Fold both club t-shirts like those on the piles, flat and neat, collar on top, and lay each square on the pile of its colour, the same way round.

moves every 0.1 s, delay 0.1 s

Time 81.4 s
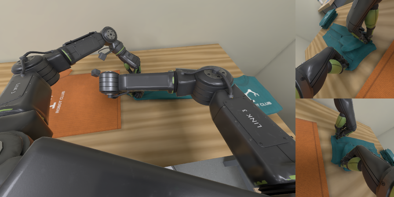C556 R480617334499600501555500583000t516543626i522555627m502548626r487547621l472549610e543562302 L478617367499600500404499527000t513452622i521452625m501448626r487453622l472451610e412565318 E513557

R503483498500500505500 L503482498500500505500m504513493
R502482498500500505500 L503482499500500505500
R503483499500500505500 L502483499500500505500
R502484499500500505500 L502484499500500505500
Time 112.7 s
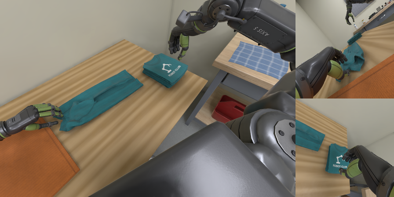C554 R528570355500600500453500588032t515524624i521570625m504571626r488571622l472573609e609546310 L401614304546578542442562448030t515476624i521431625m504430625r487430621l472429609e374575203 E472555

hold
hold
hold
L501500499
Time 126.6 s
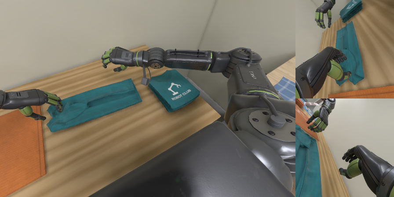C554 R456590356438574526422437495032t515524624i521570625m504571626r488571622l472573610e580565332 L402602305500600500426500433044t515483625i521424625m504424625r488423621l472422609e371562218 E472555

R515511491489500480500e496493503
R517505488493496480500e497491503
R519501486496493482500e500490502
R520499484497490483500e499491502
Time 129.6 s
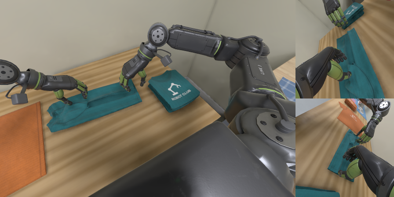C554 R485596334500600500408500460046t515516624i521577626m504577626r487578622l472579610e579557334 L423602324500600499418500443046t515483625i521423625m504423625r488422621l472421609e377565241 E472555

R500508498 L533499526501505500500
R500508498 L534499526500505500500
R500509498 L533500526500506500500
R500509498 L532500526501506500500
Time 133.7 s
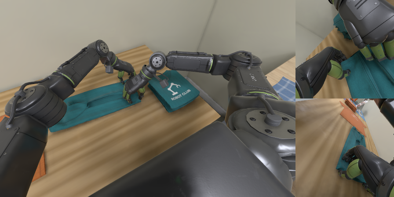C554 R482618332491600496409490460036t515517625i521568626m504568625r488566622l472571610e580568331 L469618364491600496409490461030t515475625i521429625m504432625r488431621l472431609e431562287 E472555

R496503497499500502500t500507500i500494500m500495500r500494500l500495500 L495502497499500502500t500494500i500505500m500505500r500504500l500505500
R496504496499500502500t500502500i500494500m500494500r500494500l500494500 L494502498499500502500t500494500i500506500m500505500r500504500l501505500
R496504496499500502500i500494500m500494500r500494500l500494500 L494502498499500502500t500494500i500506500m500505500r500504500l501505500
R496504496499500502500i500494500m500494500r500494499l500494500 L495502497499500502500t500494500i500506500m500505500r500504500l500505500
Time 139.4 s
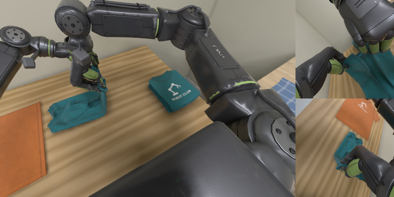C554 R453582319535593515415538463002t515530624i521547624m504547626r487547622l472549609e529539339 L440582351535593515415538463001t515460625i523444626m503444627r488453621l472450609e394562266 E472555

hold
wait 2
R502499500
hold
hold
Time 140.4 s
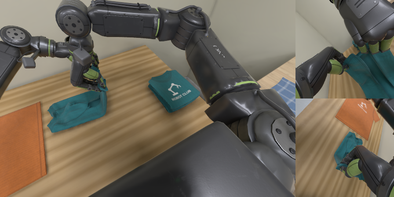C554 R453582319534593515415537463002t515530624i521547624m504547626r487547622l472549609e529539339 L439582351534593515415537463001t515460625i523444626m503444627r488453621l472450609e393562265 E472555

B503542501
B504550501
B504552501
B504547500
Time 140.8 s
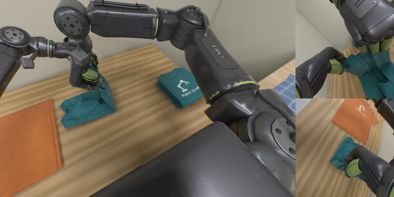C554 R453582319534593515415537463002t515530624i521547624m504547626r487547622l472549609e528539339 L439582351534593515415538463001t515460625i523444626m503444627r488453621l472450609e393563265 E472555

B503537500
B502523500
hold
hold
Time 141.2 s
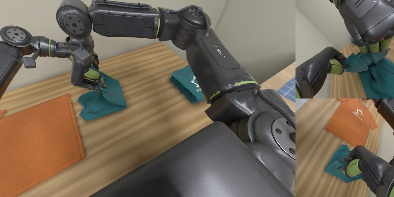C554 R455582319535593515415538463002t515530624i521547624m504547626r487547622l472549609e532539340 L440582351535592515415538463001t515460625i523444626m503444627r488453621l472450609e396562267 E472555

hold
hold
hold
hold
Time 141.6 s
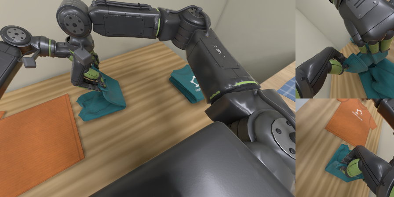C554 R453582319534593514415537463002t515530624i521547624m504547626r487547622l472549609e529539339 L439582351534593515415537463001t515460625i523444626m503444627r488453621l472450609e393562265 E472555

hold
hold
hold
hold
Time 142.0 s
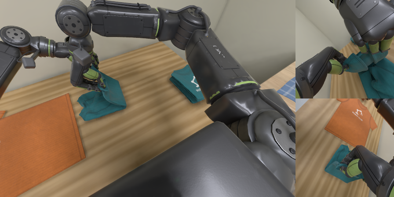C554 R454582319534593515415537463002t515530624i521547624m504547626r487547622l472549609e529539339 L440582351535593515415538463001t515460625i523444626m503444627r488453621l472450609e394562266 E472555

hold
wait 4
R499501498501500499500 L499501498501500499500
R496503497501500497500 L496503497501500498500
R492507496502500494500 L492508496501500496500
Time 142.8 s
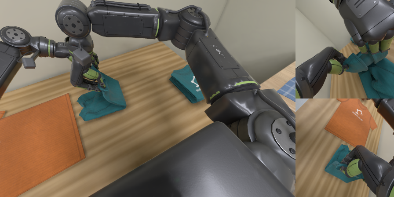C554 R453583319535593515415538463002t515530624i521547624m504547626r487547622l472549609e529539339 L439582351535592515415538464001t515460625i523444626m503444627r488453621l472450609e394563265 E472555

R489511495504500492500 L489511495502500494500
R488514494505500491500 L488515494503500493500
R487516493505500490500 L488517493504500492500
R488518493505500489500 L488518494503500492500
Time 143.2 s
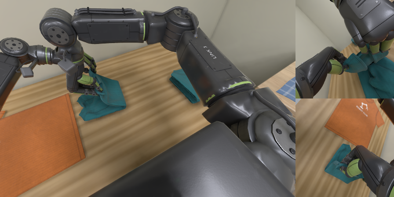C554 R449587317545587519420549465002t515530624i521547624m504547625r487547622l472549609e519539336 L435587349542589518418546465001t515460625i523444626m503444627r488453621l472450609e392569262 E472555

R488519494505500489500 L488519494503500493500
R488520495505500490500 L490519495503500494500
R489521494504500490500 L490520495502500494500
R490521494504500491500 L491519495502500494500
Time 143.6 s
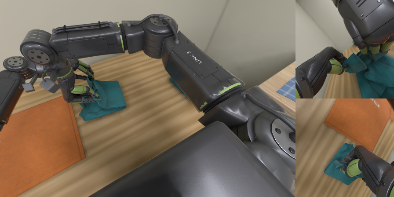C554 R444595315558577525429563470002t515530624i521547624m504547625r487547622l472549609e506541330 L430596347551583522424556467001t515459625i523443626m503444627r488453621l472450609e392577258 E472555

R492519496504500492500 L493518495502500495500
R495514497503500494500e481513487 L496513496
R498509497502500496500e490513492 L499507498501500499500t505463481
L500503499
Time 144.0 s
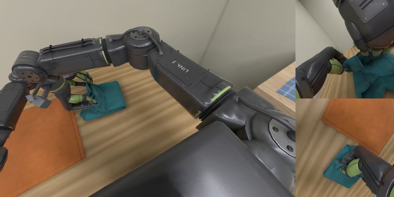C554 R441603314567568529437573473002t515530624i521547624m504547625r487547622l472549609e496546324 L427603346557578524428562469001t515459625i523443626m503444627r488453621l472450609e394582257 E472555

R501500500
L501499500500500500500
hold
hold
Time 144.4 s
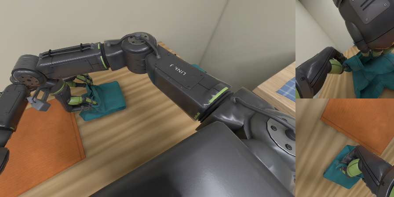C554 R440605314568567529438574474002t515530624i521547624m504547625r487547622l472549609e495548323 L427604346558578525428563469001t515459625i523443627m503443627r488453621l472450609e394582257 E472555

hold
hold
L502498499
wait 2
L502499500
hold
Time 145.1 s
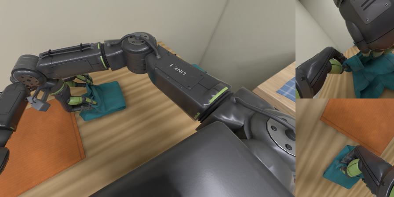C554 R440605314568567529438574474002t515530624i521547624m504547625r487547622l472549609e495548323 L427604346558578525428563469001t515459625i523443627m503443627r488453621l472450609e394582257 E472555

hold
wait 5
R500500499 L500500498
R498502498500500499500 L498501498500500499500
R495504496501500498500 L495503497501500498500
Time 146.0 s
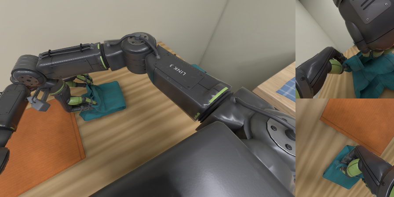C554 R440605313568567529438574474002t515530624i521547624m504547625r487547622l472549609e495548322 L426605345558578525428563469001t515459625i523443627m503443627r488453621l472450609e394582257 E472555

R493505496 L493505496501500498500
R493506496501500499500 L492507495501500498500
R493507496501500499500 L493507496
R493508496 L494507496501500499500
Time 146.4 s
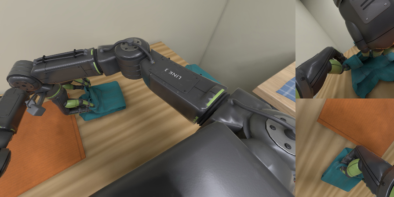C554 R437608312570565530440576475002t515530624i521547624m504547625r487547622l472549609e491549319 L423607344560576526431565470001t515459625i523443627m503443627r488453621l472450609e395584256 E472555

R494507496 L494506496
R496505497 L495505496500500499500
R498503498 L497503498
L500501499
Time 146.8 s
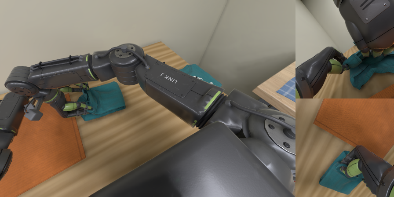C554 R434611311570564530441576475002t515530624i521547624m504547625r487547622l472549609e487551315 L420610343561574526432567470001t515459625i523443627m503443627r488453621l472450609e395585256 E472555

hold
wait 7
Rt504533486 L501498499t505464481i497521490
R501498499499500501500t503526491i499490495m501497497r500505500l499504501 L500498499500500501500t503475488i497515494m501510495r499495501l500496500
R500497499499500502500t501509498i500507500m500509499r500510500l499511501 L500498499t501496496i499501497m501499497r499487501l499490501e497495501
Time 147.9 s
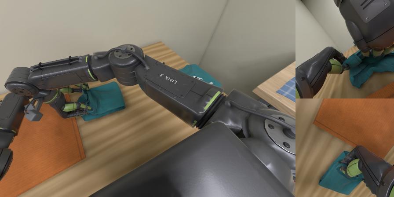C554 R434611311570565530440576475002t514530624i521547624m504547625r487547622l472549609e487552315 L420610343561575526432567470001t515459625i522443627m503443627r488453621l472450609e395585256 E472555

R500497499499500503500t501498500i501516501m500515500r499521502l500518501 L500498499499500502500t501512500i501493499m501491499r500483500l500484500
R499498499499500503500t501494501i501516501m500513500r500515501l500513500 L499497498499500503500t501515500i501491499m500490498r501488500
R499498499498500504500t501491502i501515500m500513500r500510499 L499497498499500503500t501516501i500491500m500491499r501492499l501494499
R500498499498500504500t500495501i500507500m500506500l501504499 L500497499499500502500t500507500i500496500m500497499r500496500l501495500
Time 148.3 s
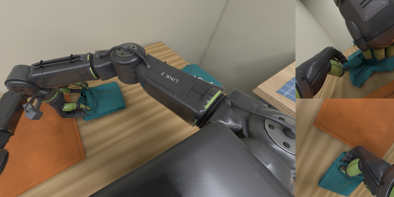C554 R433610310568568529438574474014t515531623i521561626m504561625r487565623l471565610e488551316 L419610342559576525430564470016t515467624i521437625m504436626r487438622l472436610e394583256 E472555

R500498499499500503500i500501500 L500498499499500502500t500501500
R500498499499500502500t500501500 L500498499i500501500m500501501
R500498499499500502500t500501500 L500498498500500501500r500499500
L501498499500500501500
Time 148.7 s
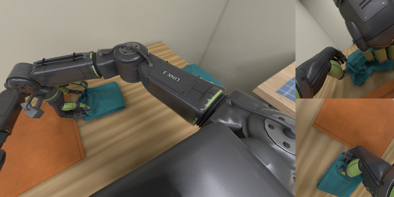C554 R432610310565571528435570472025t515527624i521567626m504567625r487567621l472569609e490551318 L418610342557578524428562469026t515474624i521433625m504433625r488434622l473432610e393582255 E472555

L501499499
hold
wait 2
R501499499t500505500i500495500m500495500r500496500l500495500 Lt500495500i500504500m500505500r500505500l500505500
R501499499500500501500 L500499499499500501500
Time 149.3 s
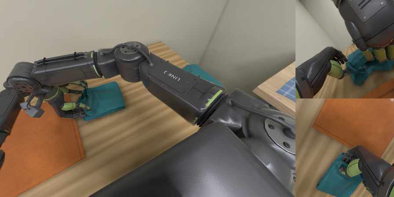C554 R432610310564572527434569472024t515528624i521566626m504567625r487567621l472569609e490551318 L418609342557579524428562469025t515473624i521433625m504433626r488433622l473432610e393582255 E472555

R499498498499500502500t500501500i500497500m500499500r500493500l500493500 L498498498499500502500i500505500
R498498498499500503500t500508498i500494498m500498499r500492500l500494500 L496497497499500503500t501488496i500506498m500504498r500506500l500505500
R497498498499500504500t500501500i500499500m500499500r500499500l501500500 L494497496499500504500t502477491i500512496m500507497l500505500
R496498498498500505500m500498500l500502500 L494497496498500504500t502478491r500505500
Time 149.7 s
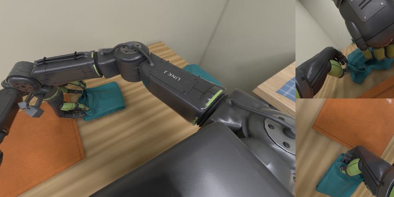C554 R431610309562574527432568471015t515532624i521561626m504563625r487560621l472562609e490552318 L417609341555580523426559468013t516467624i521439625m504439625r488439622l473437610e392581255 E472555

R495497497497500507500t499500500i500499500r500498500l500497500 L494496496498500505500t501489496i500505498
R495497496497500507500t500499500i500501500r500501500l500501500 L493495497498500506500t500498500i499502499m500500501
R496496497497500508500t500499500 L495494497497500507500t499515505i500495502m500494502r500495500l500495500
R496496498497500508500 L499492498497500507500t499515505
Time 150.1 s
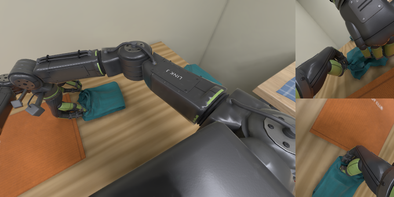C554 R428609308556580524427560469011t515534624i521559625m504562625r487559621l472560609e492552320 L413608340549585521422553467000t516453619i521443623m504444623r488444622l473441610e390578254 E472555

R498495499497500508500 L500490499497500507500
R499494499496500508500 L500488499497500507500
R500491498496500509500e512498510 L501487499497500508500
R501488499497500509500 L502487499497500508500
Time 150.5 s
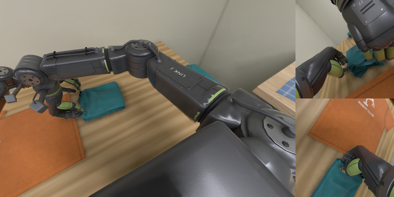C554 R426608307545587519420549466014t515533624i521561626m504562625r487561621l473563609e496553324 L412605339540590517417543464014t515467624i521439625m504439625r488438622l472436610e388574254 E472555

R501486500497500508500 L502489500497500507500
R501486500496500508500 L502492500497500507500
R501489499496500508500 L505494500498500507500
R503492501497500508500 L509497500497500507500
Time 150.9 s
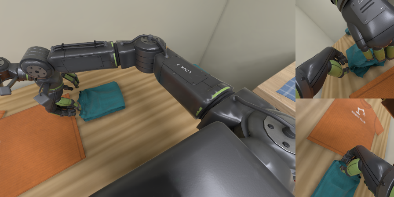C554 R425603307534593515415537463014t515533624i521561626m504562625r487561621l473563609e502552328 L411601339529595512413532462014t515468624i521439625m504438625r488438622l472436610e387570255 E472555

R507495503497500508500 L514498500497500507500
R511498507496500508500 L519499500497501507500
R516499510496500509500 L522499501497501507500e503493506
R520500512497500509500 L524499502497500507500e503491507
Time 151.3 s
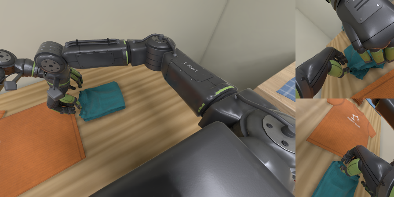C554 R427601308523597510411525462014t515533624i521561626m504561625r487561621l473563609e510554333 L416601339519598508410521461014t515468624i521439625m504438625r488438622l472436610e387567256 E472555

R522500514497500508500 L524499503498500507500
R523500514496500507500 L523500503498500507500
R522500512497500507500 L521501504498500506500
R520501510497500506500 L518502505498500506500
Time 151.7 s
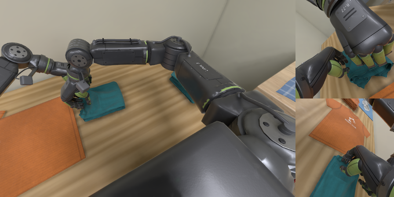C554 R435601314510599505409511461014t515533624i521561626m504561625r487561621l473563609e525559338 L425601340509600504408510461014t515468624i521439625m504438625r488438622l472436610e388564259 E472555

R517504507498500505500 L516503505498500505500
R515506505498500504500 L513505504499500503500
R512506504499500503500 L511506503499500502500
R509505503499500502500e513502501 L508504502499500502500
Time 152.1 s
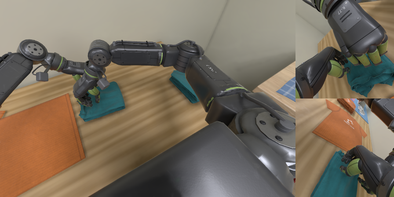C554 R442603318502600501408502461014t515533624i521561626m504561625r487561621l473563609e536564339 L431603343502600501408502461014t515468624i521439625m504438625r488438622l472436610e392563263 E472555

R506504501 L506502501
R504502501 L503501501
R502500499
R501499499
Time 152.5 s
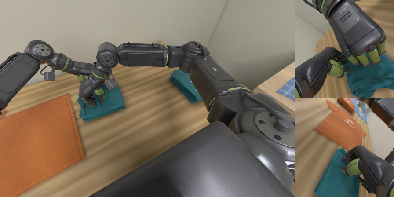C554 R444605319500600500408500461014t515533624i521561626m504561625r487561621l473563609e540564340 L434605344500600500408500461014t515468624i521439625m504438625r488438622l472436610e394563265 E472555

hold
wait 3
R499499499 L500499498
hold
hold
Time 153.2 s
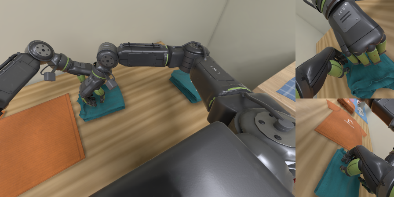C554 R444605319500600500408500461014t515533624i521561626m504561625r487561621l473563609e540564340 L434605344500600500408500461014t515468624i521439625m504438625r488438622l472436610e394564265 E472555

hold
R499500499 L499500498
R497502499 L498502497
R494506499 L495505495
R491509499 L493508493
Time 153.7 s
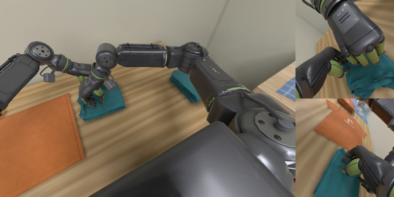C554 R443606319500600500408500461014t515533624i521561626m504561625r487561621l473563609e539565340 L433606343500600500408500461014t515468624i521439625m504438625r488438622l472436610e393564265 E472555

R491510499 L493509493
R492511498 L494510494
R494512498 L495511495
R495512498 L496511496
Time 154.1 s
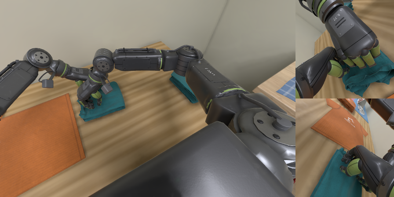C554 R439611319501600500408501461014t515533624i521561626m504562625r487561621l473563609e536567339 L430611341500600500408500461014t515468624i521439625m504438625r488438622l472436610e391566262 E472555

R496512497 L497511497
R497512497 L497511497
R498509498 L498508498
R499505499 L499505499
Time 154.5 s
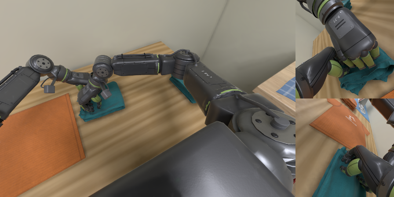C554 R437616318500600500408500461014t515532624i521561626m504561625r487561621l473563609e534570338 L428616340500600500408500461014t515468624i521439625m504438625r488438622l472436610e391569260 E472555

R500503499
hold
L500500499
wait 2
Rm500501501
Rt500494501i499507500m500508501r500507500l500507500 L500500499500500501500t500507500i499493500m500494500r500493499l500494500
R500501499499499502500t500480500i499522499m500517500r500516500l500516500 L499500499499500502500t500521500i499479500m500486500r500481499l500484500
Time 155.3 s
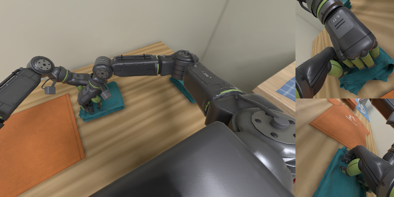C554 R437617318500600500408500461014t515532624i521561625m504561625r487561621l473563609e533571338 L428617340500600500408500461014t515468624i521439625m504438625r488438622l472436610e391570260 E472555

R499500498498500504500t500464499i499533499m500535499r501523501l498524500 L499499498499500503500t501537498i499467499m500473500r501471499l500476500e500494503
R499501498t500459496i499540495m500534498r500526500l499522499 L499499498499500503500t501541496i499459496m500477501r500472500l499476497e499494500
R499501499500500501500t501464495i500525497m500525498r500519500l501514498 L499499498t501533494i499466494m500479500r500483500l500485497
R498501499t501477494i501504500m500505500 L498499498t501508499i500477494m500486499r499494500l501493497
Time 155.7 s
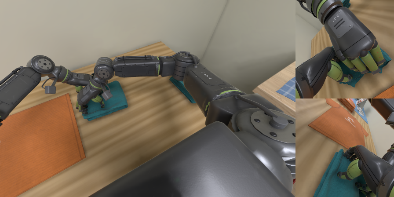C554 R436617317497600499408497461074t515503625i520593624m504592625r488584622l471588609e534572337 L427617339497600499408497461074t516500624i520409625m504415625r488411621l472411609e391568261 E472555

R498500498t503489497i501492503m500496501l501504498 L498499498t499492502i501490497m500490499
R498499498t503497499i501491503 L498499498t499487504i501499501l500497499
R498498498t503503501m500496501l499505498 L498499498i501512505
R498498498t501507502 L498499498t500496501i501516505m500499500
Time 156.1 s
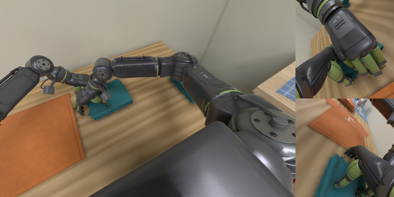C554 R435617317497600499408497461096t517481619i521596625m504596625r487595622l473592608e533572337 L426617339497600499408496461096t515505623i520387620m504401625r487405621l473407608e390568260 E472555

R498499498t500511502m500499500 L498499498i501515504m500501500
R498499498t499512502 L497499498t500499500i500511502m500503500
R497499498t500512502 L497499498i500508501m500504501
R497499498t501508501 L498499498i500506501m500504501
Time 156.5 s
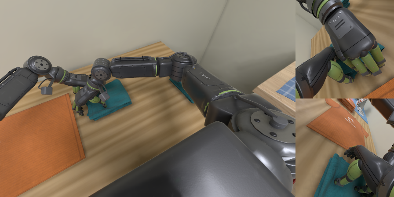C554 R434617316497600499408497461089t518491621i521594626m504594625r487595622l473593608e532572337 L425617338497600499408496461083t515501624i521404625m504401625r487405621l472404607e390568259 E472555

R498499498t502504501 L498499498m500503501
R498499498t500501500 L497499499m500503500
R497499498 L497499499i500501500
R497500498t499502500 L497499498i500499500
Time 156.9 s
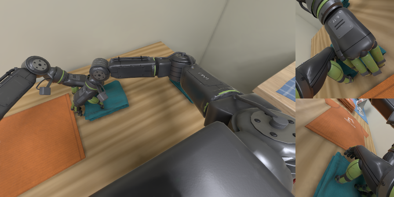C554 R433617316497600499408497461082t519497623i521594626m504594625r487595622l473593608e531572337 L424616338497600499408496461079t515501624i521409626m504405625r487405621l472404607e389568259 E472555

R498500498t499502501 L497499498
R498500498t498503501 L498499498i500498500
R498499498 L498499498
R498499498t499504500 L498499498
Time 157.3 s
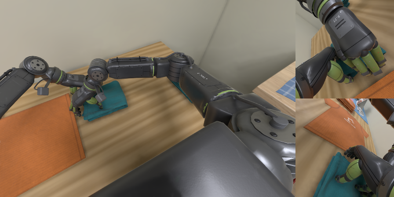C554 R431617315497600499408497461081t518498623i521594626m504594625r487595622l473594607e529572336 L422616337497600499408496461079t515501624i521408626m504406625r487405621l472404607e389568258 E472555

R497499498t499503500 L498499498i500499499
R497500498t499503500 L498499498
R498499498 L498499498
R499496499t499502500 L499496498i501499500
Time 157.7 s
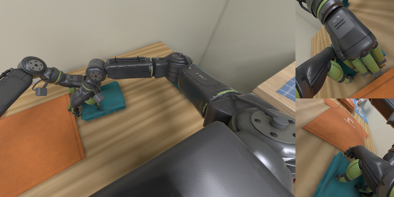C554 R430617315497600499408497461078t517501624i521594626m504594625r487595622l473594607e528572336 L421616337497600499408496461080t515501624i521407625m504406625r487405621l472404607e388568257 E472555

R500491499500500500500 L500491499
R500485499t499501501 L500485500500500499500
R501480499500500499500t499499501 L500480499i499500500m500499500
R501478499t499497501 L501478499501500499500i499500500
